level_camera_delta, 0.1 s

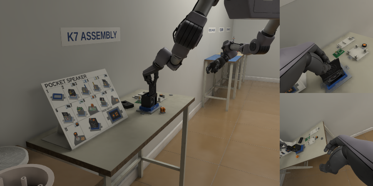R 520 297 1672, -43 41 -80, -66 46 59, 43, tips 15 18 124, 23 76 126, 5 76 125, -11 40 66, -27 37 59. L 76 325 1359, 10 97 23, 79 6 -61, 0, tips 15 -39 123, 21 -53 125, 5 -50 125, -12 -42 56, -28 -40 51. Base. Camera 491, 0 27 96, 100 0 0

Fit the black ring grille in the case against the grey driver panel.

R500500500500500500501t500500500i500500500m500500500r500500500l500500500 L499502497504499497500t503480492i499511495m500509495r500500500l500501501 B500500500
